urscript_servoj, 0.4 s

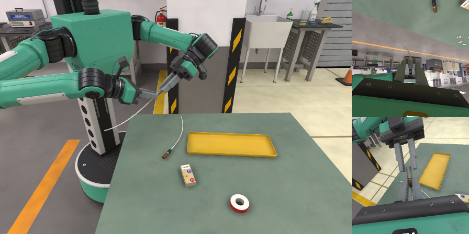R joints 80 62 -79 111 -60 35 -38, 600 -155 1016, 31 85 -43, 94 -35 -1, 10. L joints 80 15 -67 75 -62 73 -65, 616 -111 1031, -28 -76 -59, 88 -44 15, 22. Torso joints 558. Camera 1102 -624 1366, -54 64 -55, 77 64 -1
servoj([1.3935, 1.0845, -1.3783, 1.9457, -1.0444, 0.6163, -0.6606]) # right
rq_move(231) # right
servoj([1.3946, 0.2587, -1.1767, 1.3156, -1.0810, 1.2738, -1.1299]) # left
rq_move(204) # left
set_torso([0.558])

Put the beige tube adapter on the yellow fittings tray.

rq_move(255) # right
servoj([1.4561, 0.2788, -1.2826, 1.3138, -0.9793, 1.2135, -0.3083]) # left
